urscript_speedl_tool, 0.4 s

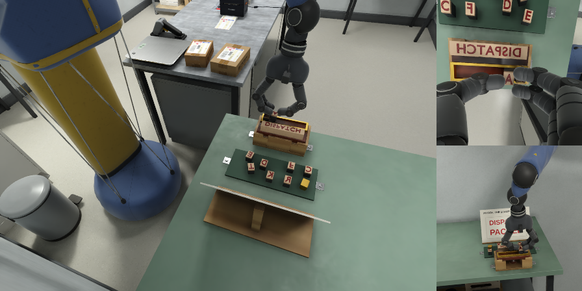R 147 496 539, -14 97 -18, -94 -7 35, 11, tips 0 -18 159, 15 15 160, -15 15 160. Base. Camera 589, -4 76 64, 100 5 0

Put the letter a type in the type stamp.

speedl(in_tool([0.003, 0.005, 0.006, 0.00, -0.33, 0.00]), a=5)
rq_move(255)
set_thumb([0.000, 0.000, 0.000])
set_index([0.000, 0.000, 0.000])
set_middle([0.000, 0.000, 0.000])
set_base([0.000, 0.000, 0.000])
